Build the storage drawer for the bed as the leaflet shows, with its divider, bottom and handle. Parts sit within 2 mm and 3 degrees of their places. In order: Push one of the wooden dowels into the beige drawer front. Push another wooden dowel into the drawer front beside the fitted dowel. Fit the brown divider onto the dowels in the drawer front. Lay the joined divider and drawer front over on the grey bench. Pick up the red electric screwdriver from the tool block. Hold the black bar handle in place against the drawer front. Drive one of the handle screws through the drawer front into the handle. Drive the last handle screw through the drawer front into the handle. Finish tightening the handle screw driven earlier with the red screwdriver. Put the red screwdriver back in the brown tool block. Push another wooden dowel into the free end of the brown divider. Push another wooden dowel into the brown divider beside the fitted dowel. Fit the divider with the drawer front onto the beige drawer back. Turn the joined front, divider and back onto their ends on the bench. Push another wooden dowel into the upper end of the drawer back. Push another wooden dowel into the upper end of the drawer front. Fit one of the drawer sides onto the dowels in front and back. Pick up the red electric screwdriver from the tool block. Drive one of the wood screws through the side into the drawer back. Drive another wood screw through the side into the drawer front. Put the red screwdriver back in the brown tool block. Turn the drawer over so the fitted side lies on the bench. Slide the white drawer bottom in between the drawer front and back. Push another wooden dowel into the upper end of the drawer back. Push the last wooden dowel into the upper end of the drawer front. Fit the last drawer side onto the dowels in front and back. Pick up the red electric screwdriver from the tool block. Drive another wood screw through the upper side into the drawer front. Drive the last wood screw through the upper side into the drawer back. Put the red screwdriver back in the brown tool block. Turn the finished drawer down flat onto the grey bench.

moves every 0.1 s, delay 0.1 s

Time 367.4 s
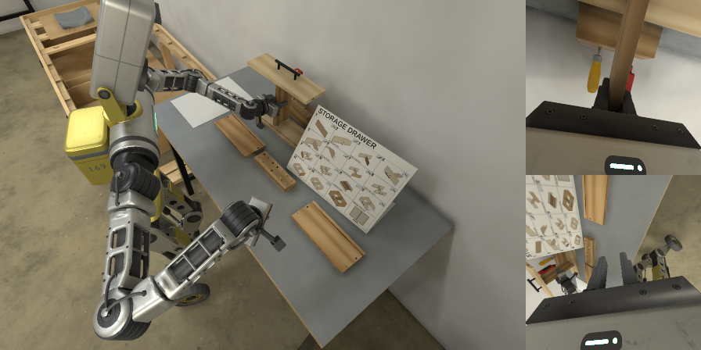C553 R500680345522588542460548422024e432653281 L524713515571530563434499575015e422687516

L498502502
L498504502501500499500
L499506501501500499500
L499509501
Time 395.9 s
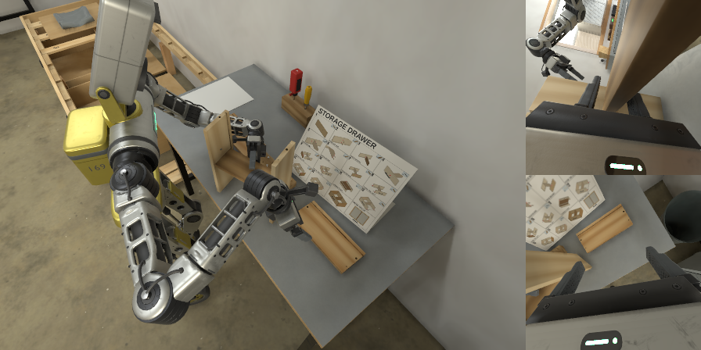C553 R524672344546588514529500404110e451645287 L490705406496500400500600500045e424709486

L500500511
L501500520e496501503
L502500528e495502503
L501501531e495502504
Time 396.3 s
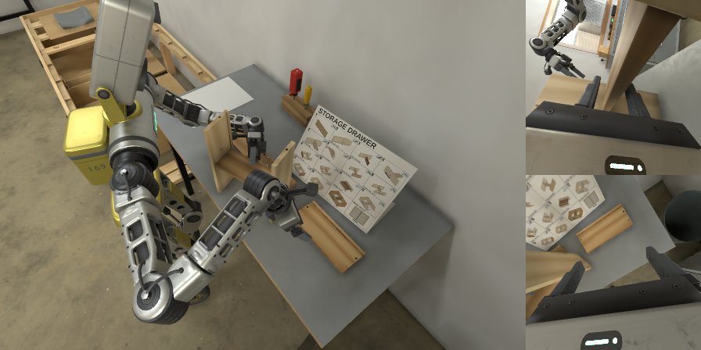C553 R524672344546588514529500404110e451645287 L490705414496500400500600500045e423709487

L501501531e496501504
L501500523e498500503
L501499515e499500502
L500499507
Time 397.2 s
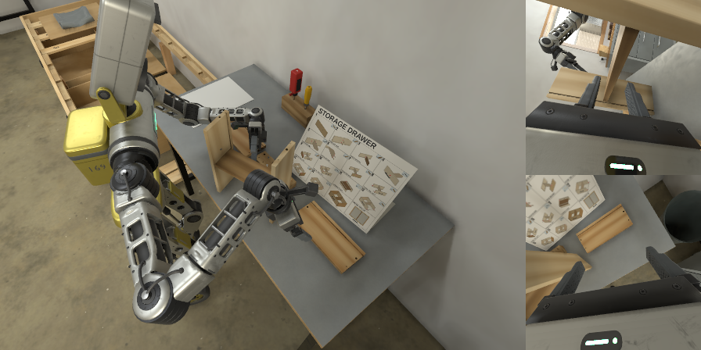C553 R524672344546588513529500404110e452646287 L491704425496502400498600502024e422709489

L511486503511497517500
L515484503515496524500
L518486504517494527500
L519491505518492529500
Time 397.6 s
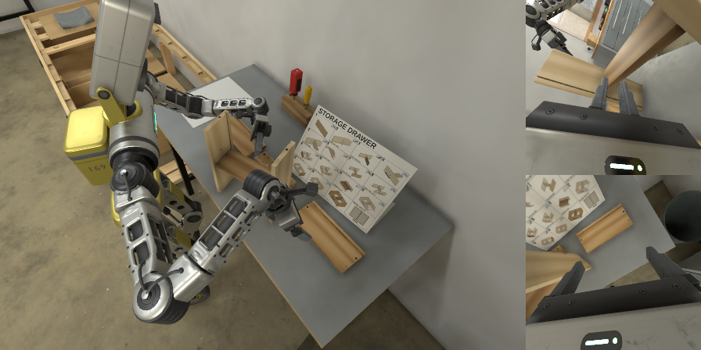C553 R524672344546588513529500404110e452646287 L497698426498521402467592520020e429702495

L520497505519490529500
L520503505519488529500
L519510506519485528500
L519515506518483526500
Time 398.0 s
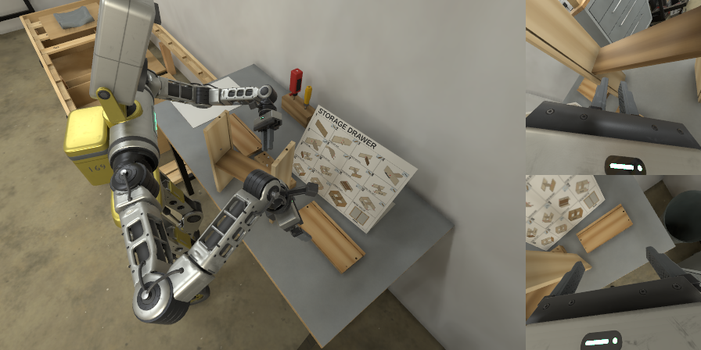C553 R524672344546588513529500404110e452646287 L505699429500547412428562532020e438691497

L519522506518482525500
L519527506518480524500
L519533506517478523500
L519538507517477521500
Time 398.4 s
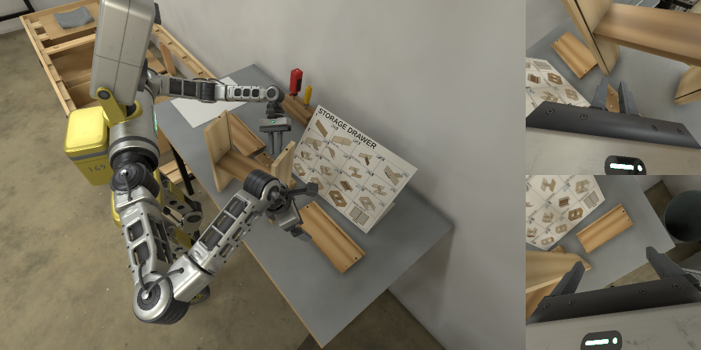C553 R524672344546588513529500404110e452646287 L514710431503568427405524519020e445685495

L517542506515479518500
L514542506513481515500e510495485
L509537504509487510500
L505528502505493504500
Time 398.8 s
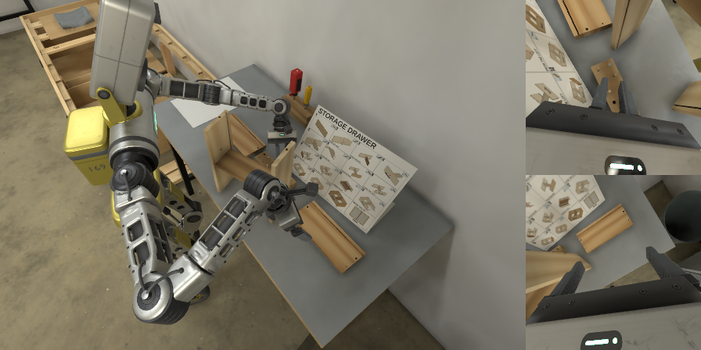C553 R524672344546588513529500404110e452646287 L519726434504581441400502496020e448683490

L501519500
L500510500
L500504500500500500500
hold
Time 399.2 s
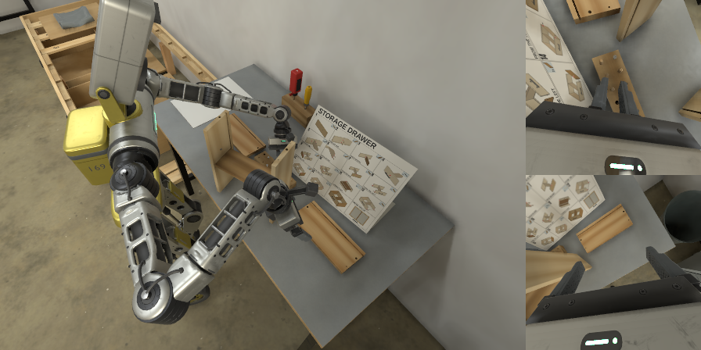C553 R524672344546588513529500404110e451645287 L520733434504582444400500493020e449685487

hold
hold
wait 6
L500502500
L499505500
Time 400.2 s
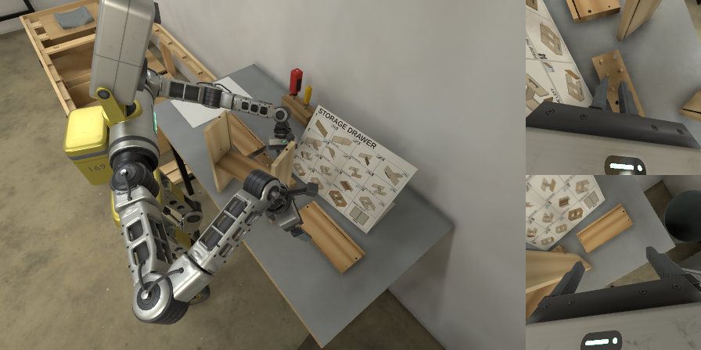C553 R524672344546588513529500404110e451645287 L520733434504582444400500493020e449685486

L499509500
L499511500
L499509500
L499506500500500500480
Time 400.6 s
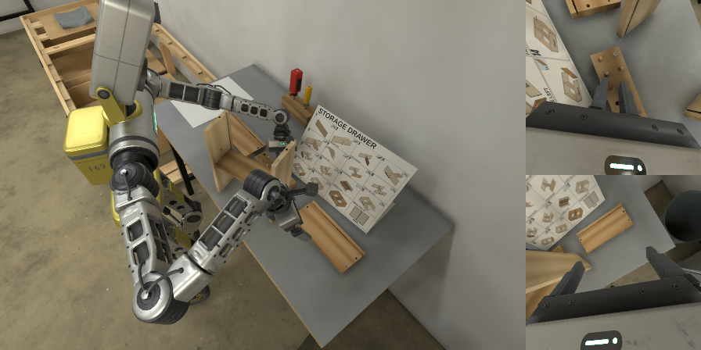C553 R524672344546588513529500404110e451645287 L519737434504582443400500493020e448686486

hold
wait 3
L500497500
L500491500
L500479499
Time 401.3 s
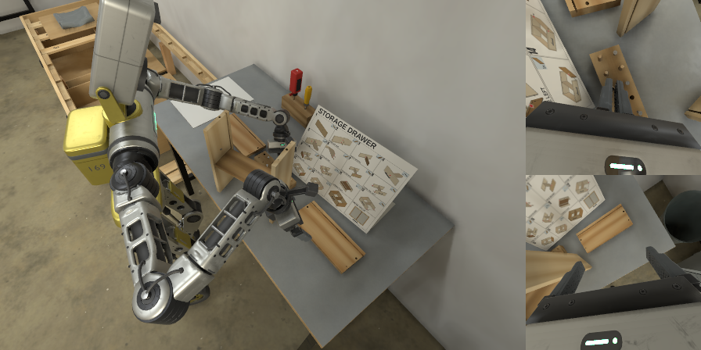C553 R524672344546588513529500404110e451645287 L519737434504582444400500493006e448686486

L500469498500499500500
L500457495500498500500
L500450492500498500500
L500444489500497500500e509478507
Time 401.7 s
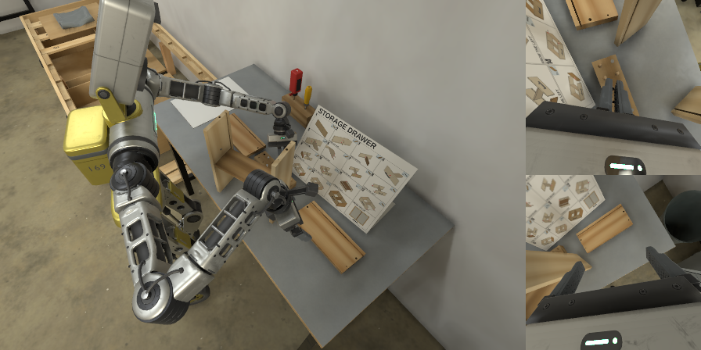C553 R524672344546588513529500404110e451645287 L519722432505583444400500491006e449681489

L500442487500497500500
L499441486499496501500
L499441485499496501500
L500441484500496500500
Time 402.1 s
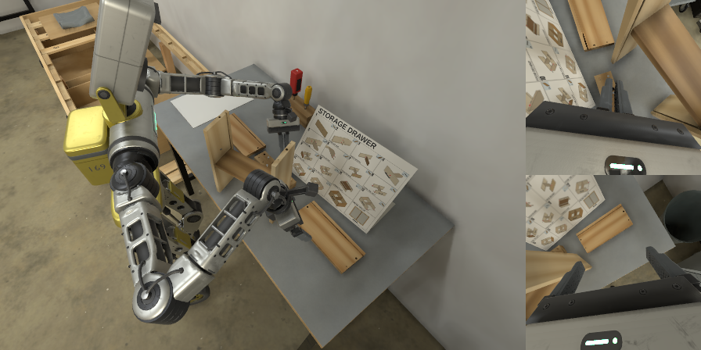C553 R524672344546588513529500404110e452646287 L519697427508582444401500485006e454671490

L500442482500496500500
L499442481499495500500
L499443480499494500500
L500444478500494500500
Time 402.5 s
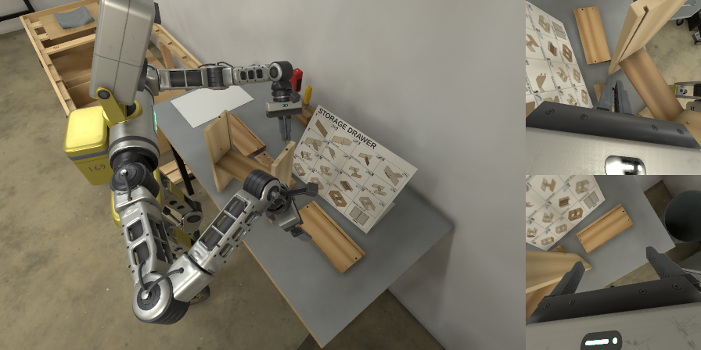C553 R524672344546588513529500404110e452646287 L519672419512582444402500478006e459658485

L500446474500493500500
L499451468500491500500e507462476
L498459464500490500500
L499477463500490500500
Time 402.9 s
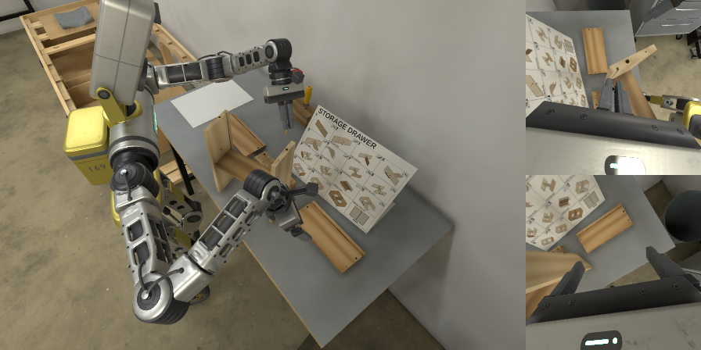C553 R524672344546588513529500404110e451645287 L518650407518582446406499467006e462642474

L499496465501490500500
L500510475500492500500
L500516487500496499500
L500515496
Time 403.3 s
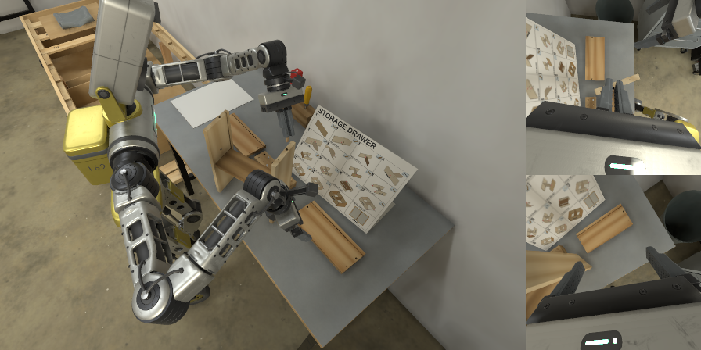C553 R524672344546588514529500404110e451645287 L518648395524583450410500456006e463641468

L500510500
L500504500
hold
hold
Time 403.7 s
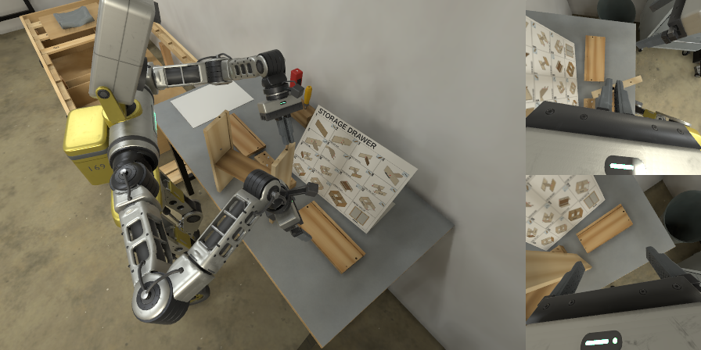C553 R524672344546588513529500404110e451645287 L518653394525583450411500455006e463644468

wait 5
L500502500
L501504500
L501507501501500500500
L501509501
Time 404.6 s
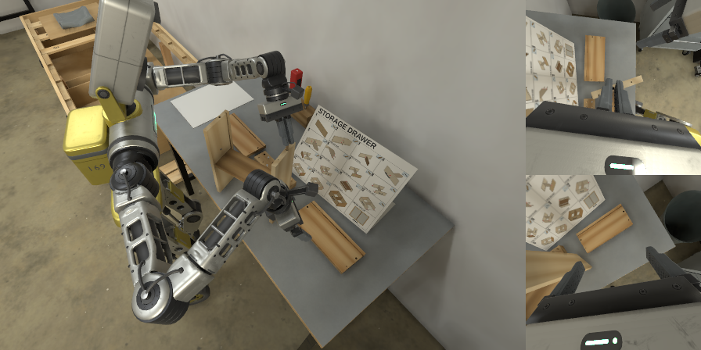C553 R524672344546588513529500404110e451645287 L518654394525583450410500455006e463645468

L500510500
L500511500
L500514500
L501515499
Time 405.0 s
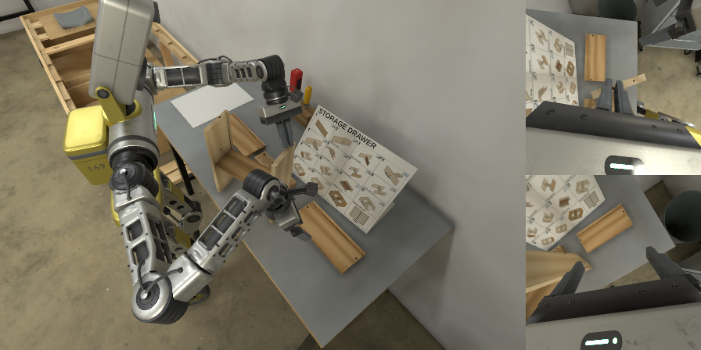C553 R524672344546588514529500404110e451645287 L518657394526582450410501455006e463647470

L501516499
L501517499
L501517499
L501516500502500501500
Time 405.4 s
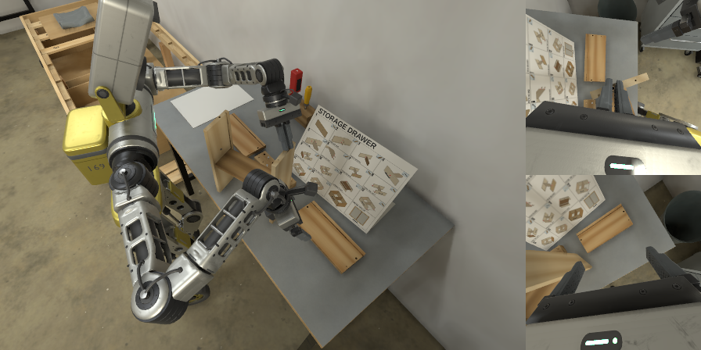C553 R524672344546588513529500404110e451645287 L518659394527582449411502455006e463649470

L501515500
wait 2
L501510499
L501507499
L501503499
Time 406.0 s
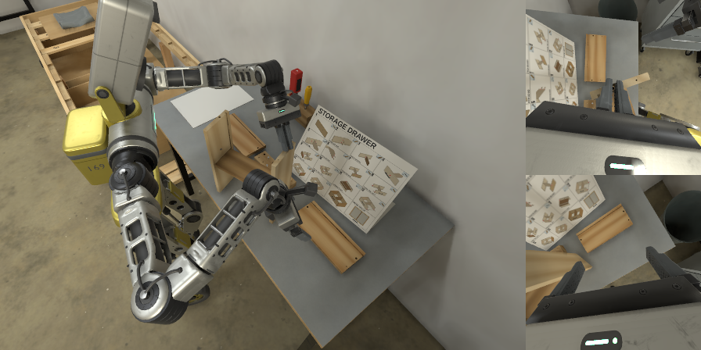C553 R524672344546588513529500404110e451645287 L518660394527582450411502455006e463649470

L501500499501500501514
hold
L500499500
hold
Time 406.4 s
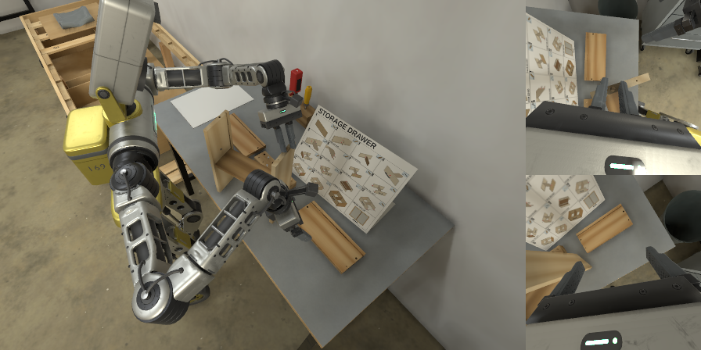C553 R524672344546588513529500404110e451645287 L518660394526583450411501455020e463649470

hold
L500495500
L500489501
L500481505500499500500
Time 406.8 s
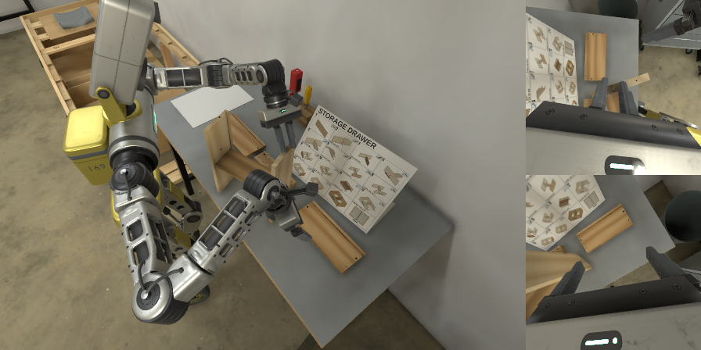C553 R524672344546588513529500404110e451645287 L518658394526583450411501455020e463647469

L500477512499497500500
L501488523498495500500e497497519
L501506531497494500500e495510531
L502529533498494500500
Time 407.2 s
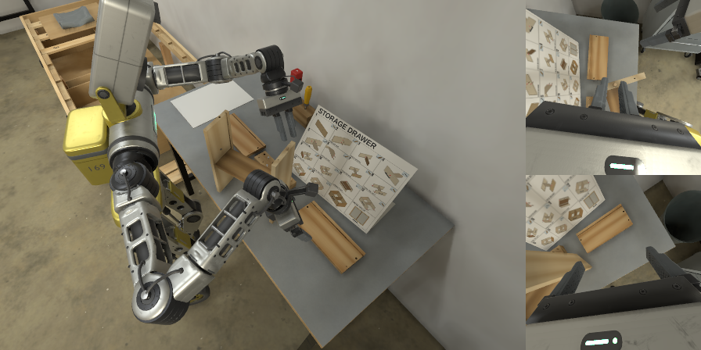C553 R524672344546588514529500404110e451646287 L518652401529582450413501451020e462646476

L501546528499495500500
L501556522500497500500
L501559519
L500560516501499500500
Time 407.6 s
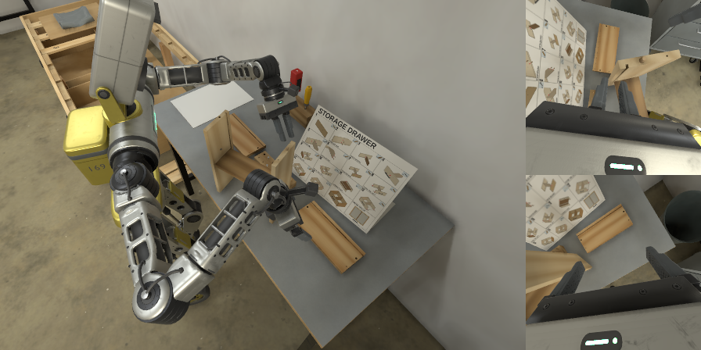C553 R524672344546588514529500404110e451645287 L519671412532581451416500445020e457662488

L499560514501499501500
L500560513
L500560513501499501500
L500560512
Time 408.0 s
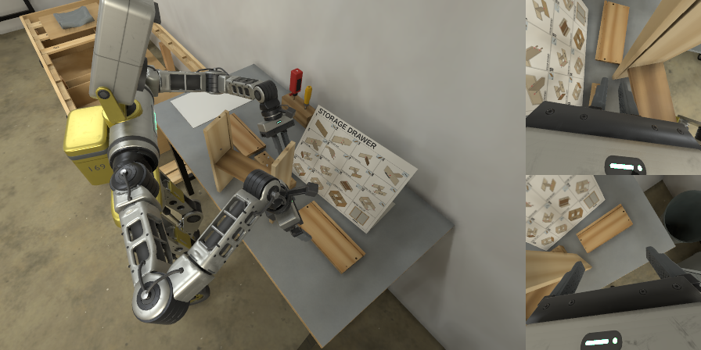C553 R524672344546588514529500404110e451645287 L519694418532582452417500445020e452673492

L500560510
L500556509e487521503
L500549507
L500538505
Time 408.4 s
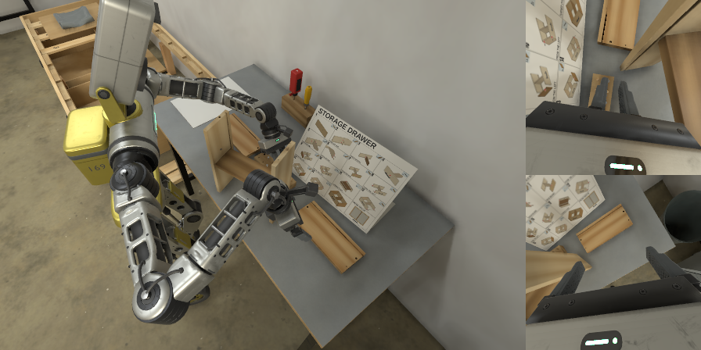C553 R524672344546588513529500404110e452646287 L519722423532582453417500444020e445686493

L500528502
L500517500
L500509500
L500503500
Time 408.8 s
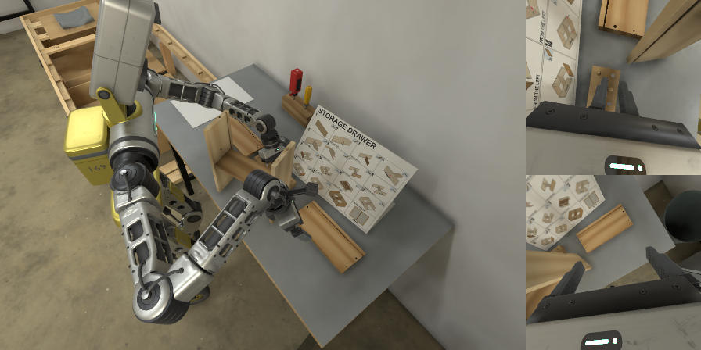C553 R524672344546588513529500404110e452646287 L519732424532582453417500444020e443689492

L500501500
hold
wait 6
L500502500
L500505500
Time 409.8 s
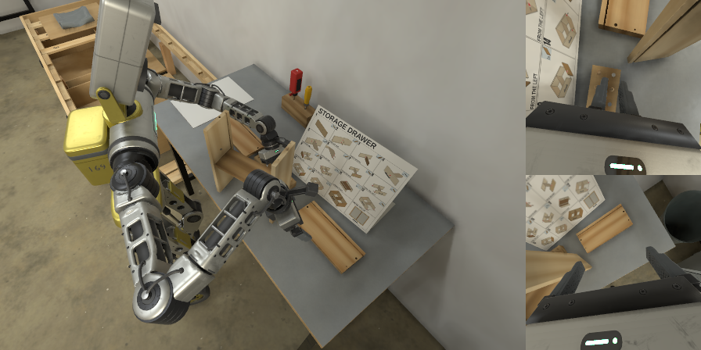C553 R524672344546588513529500404110e452646287 L519733424532582453417500444020e443689492

L499509500501500501500
L499510500
L499508500
L500506500500500500480
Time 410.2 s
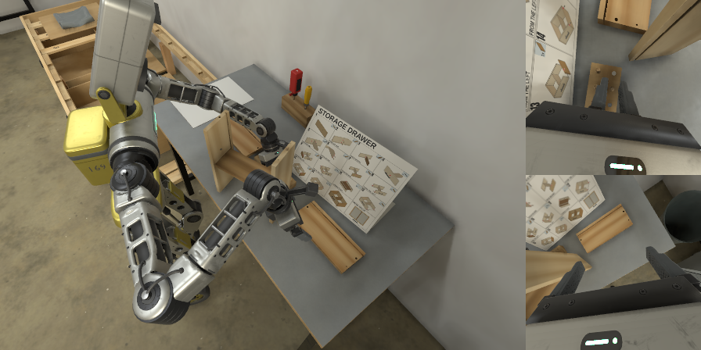C553 R524672344546588513529500404110e452646287 L519737424531583454417500444020e443690491

L500503500
hold
hold
hold
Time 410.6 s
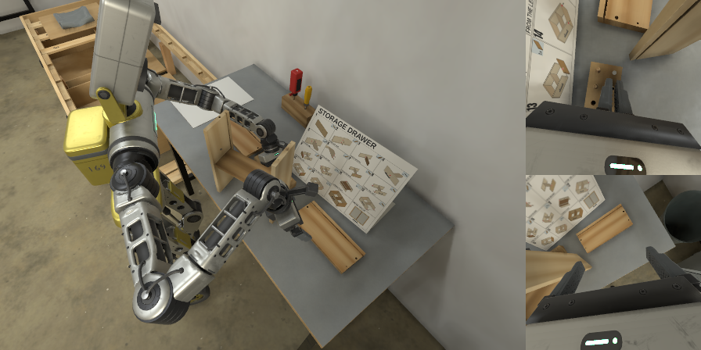C553 R524672344546588513529500404110e452646287 L519737424531583453417500444006e443691491

L500497500
L499491500
L499479500
L498469500499500500500
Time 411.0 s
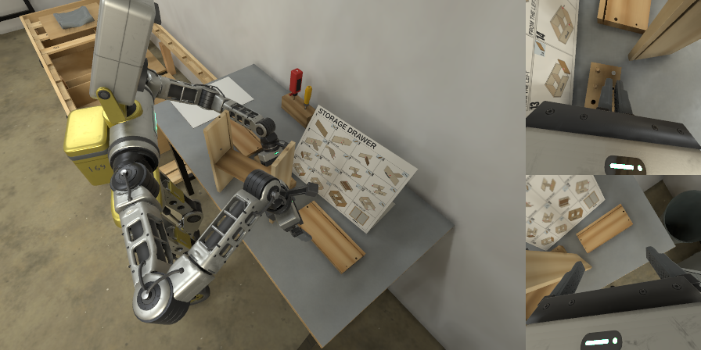C553 R524672344546588513529500404110e452646287 L518733424531583454417500444006e443689492

L494459499497502501500
L489451499496503501500
L485446500495505501500
L482444499495506501500e503480515
